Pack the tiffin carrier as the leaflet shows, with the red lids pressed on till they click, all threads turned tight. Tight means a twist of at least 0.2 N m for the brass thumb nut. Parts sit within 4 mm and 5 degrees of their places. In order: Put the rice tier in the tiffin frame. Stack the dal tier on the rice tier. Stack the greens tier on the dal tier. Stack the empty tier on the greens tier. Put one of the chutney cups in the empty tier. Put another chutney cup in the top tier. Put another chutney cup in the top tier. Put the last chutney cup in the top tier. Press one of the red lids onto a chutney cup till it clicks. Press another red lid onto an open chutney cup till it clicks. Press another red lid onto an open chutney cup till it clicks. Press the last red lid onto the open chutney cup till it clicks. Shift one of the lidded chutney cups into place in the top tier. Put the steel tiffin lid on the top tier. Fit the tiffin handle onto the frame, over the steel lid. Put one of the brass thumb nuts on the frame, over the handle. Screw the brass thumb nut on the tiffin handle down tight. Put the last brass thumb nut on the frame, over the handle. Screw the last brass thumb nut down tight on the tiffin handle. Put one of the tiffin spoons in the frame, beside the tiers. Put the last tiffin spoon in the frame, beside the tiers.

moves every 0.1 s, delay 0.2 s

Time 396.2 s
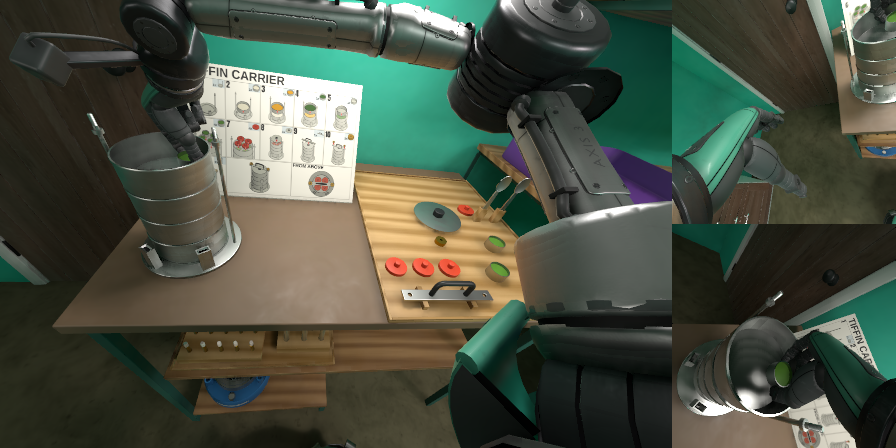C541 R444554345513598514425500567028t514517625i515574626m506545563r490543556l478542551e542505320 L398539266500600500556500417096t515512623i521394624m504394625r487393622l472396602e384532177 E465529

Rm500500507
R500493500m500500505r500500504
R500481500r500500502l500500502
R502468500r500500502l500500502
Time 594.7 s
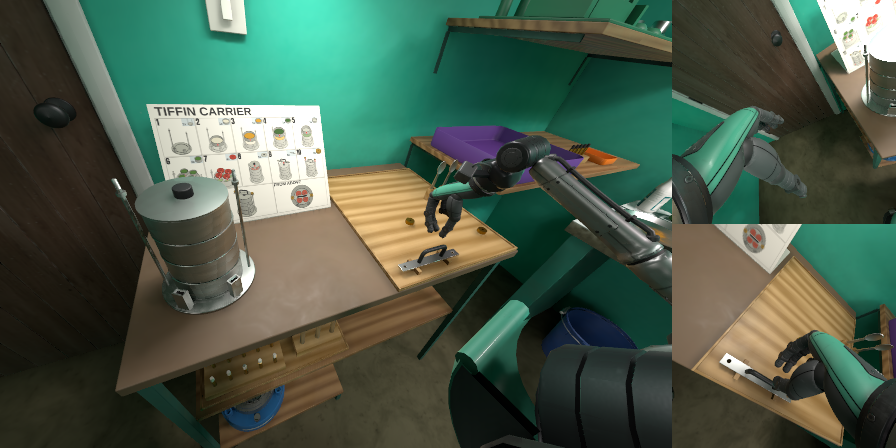C538 R568584358506599489459513590012t515533625i524560626m506560626r490540566l479539560e614558272 L395542271500600500557500418096t515512623i521394624m504394625r487393622l472396602e382545188 E465529

R502502494507500504500
R501501497504500502500
hold
hold
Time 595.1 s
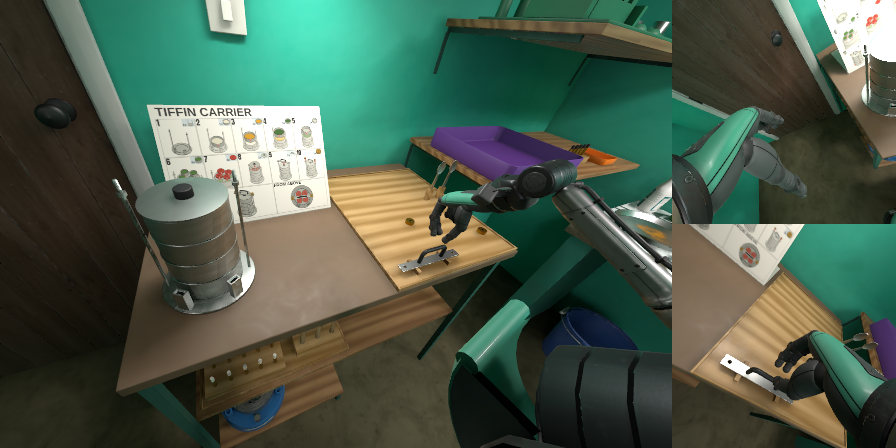C538 R569585356500600500459500591012t515533625i524560626m506560626r490540566l479539560e614563262 L395542271500600500557500418096t515512623i521394624m504394625r487393622l472396602e382545188 E465529

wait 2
R501503499t500496500i500504500m500505500
R501507500t500493500i500507500m500507500
R501511500e499505496
R501513500500501500500
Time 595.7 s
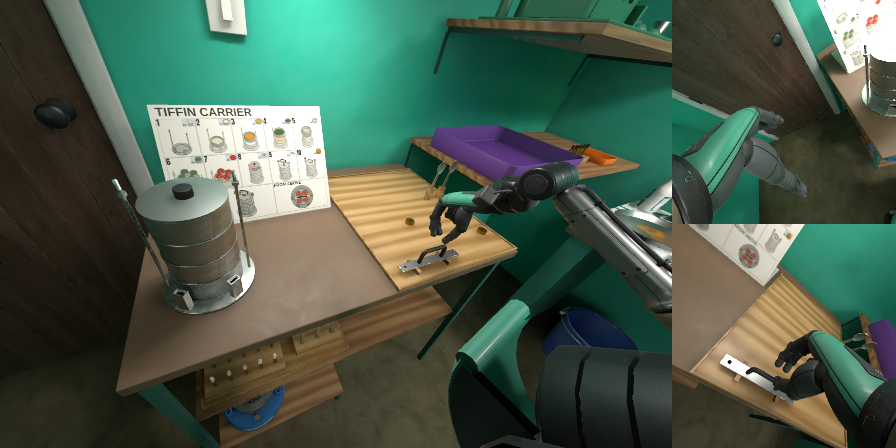C538 R569585356500600500459500591013t515533625i524561626m506561626r490540566l479539560e614563262 L395542271500600500557500418096t515512623i521394624m504394625r487393622l472396602e382545188 E465529

R501514500
R501513500
R501512499
R500510499
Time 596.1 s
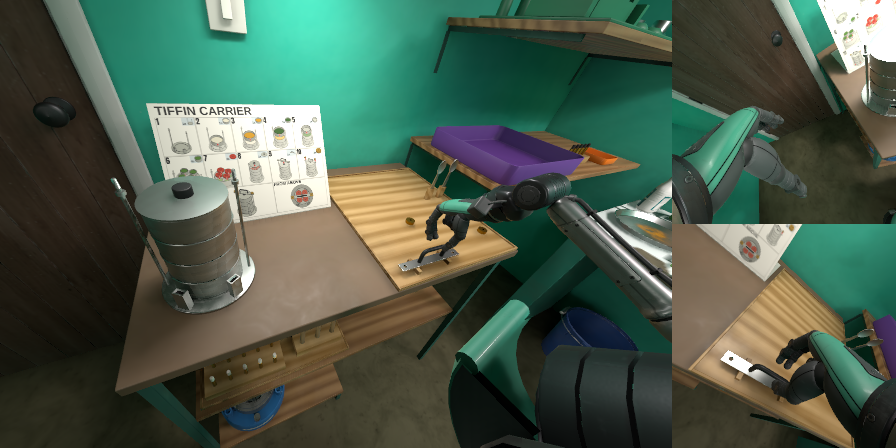C538 R569591356500600500460500592026t515527625i524567626m506567626r490540566l479539560e614564260 L395541271500600500557500418096t515512623i521394624m504394625r487393622l472396602e382545188 E465529

R500506500
R500503500
hold
hold
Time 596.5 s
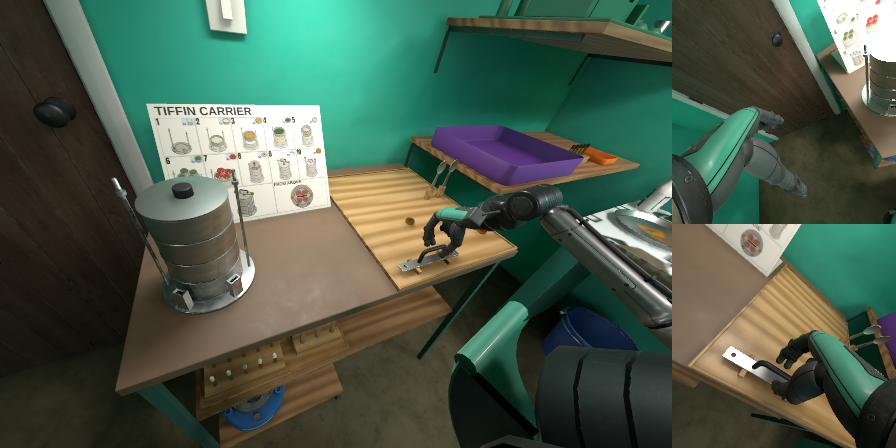C538 R569595355500600500460500592026t515526625i524567626m506567626r490540566l479539560e614564259 L395542271500600500557500418096t515512623i521394624m504394625r487393622l472396602e382545188 E465529

hold
Rt500507500i500493500m500494500
hold
Ri500493500m500494500
Rt500505500i500492500m500494500
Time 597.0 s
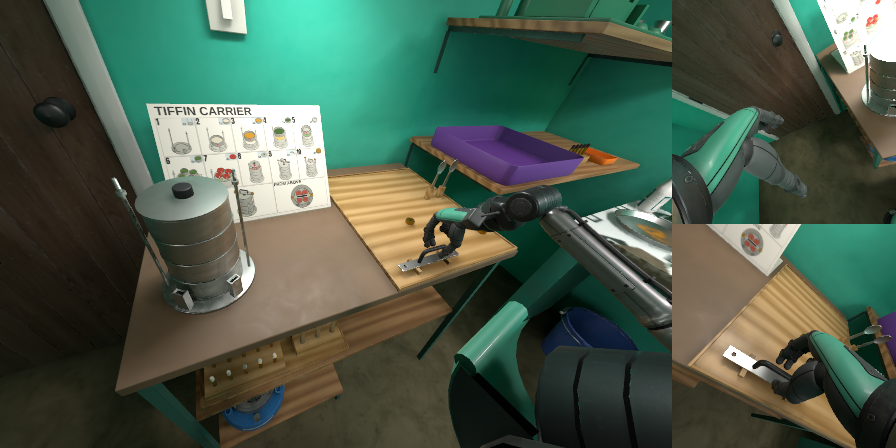C538 R569595355500600500460500592020t515529625i524564626m506564626r490540566l479539560e614564259 L395542271500600500557500418096t515512623i521394624m504394625r487393622l472396602e382545188 E465529

Rt500504500i500493500m500494500
Rt500505500i499492499m500494499
Rt500501500i499497499m500494500
Rt500504499i499496499m500498499
